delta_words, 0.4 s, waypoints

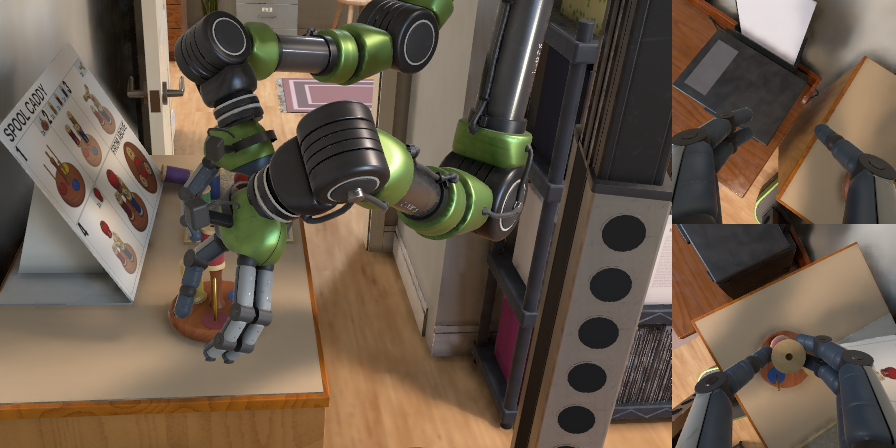R -132 491 869, -25 92 -31, -94 -16 29, 23, tips 0 -19 145, 12 20 146, -12 22 146. L -113 472 646, -41 87 -29, -58 0 81, 67, tips 0 43 145, 12 -42 146, -12 -42 146. Base. Camera 1629, 2 47 88, 100 -5 0

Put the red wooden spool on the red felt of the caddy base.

R down 10 tipaway 0 close 15t500512496i500490497m500486495 L away 1 open 1t500500500i500500500m500500500 B500500500
